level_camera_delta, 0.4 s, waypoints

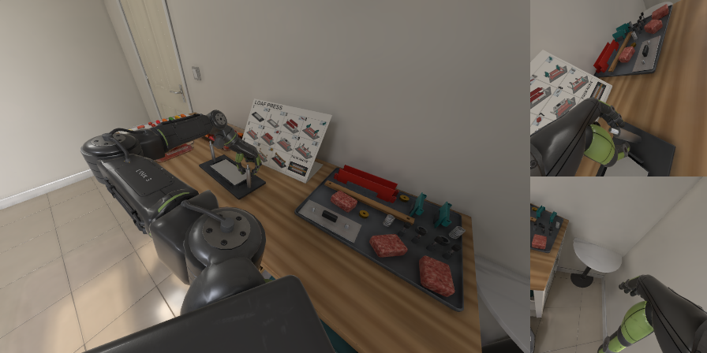R 340 134 -273, 0 100 0, 94 0 33, 96, tips 15 -12 123, 21 106 124, 4 106 125, -13 107 122, -28 104 102. L -66 409 571, -3 100 0, -99 -3 -12, 26, tips 15 -26 124, 23 -67 125, 6 -67 125, -10 -40 65, -21 -39 59. Base. Head 71 37. Camera 500, 0 61 80, 100 0 0

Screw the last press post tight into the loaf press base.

R501500500500500500500 L498497500502419498499t500499500i500500500m500500500r500500501l500500501 B500500500
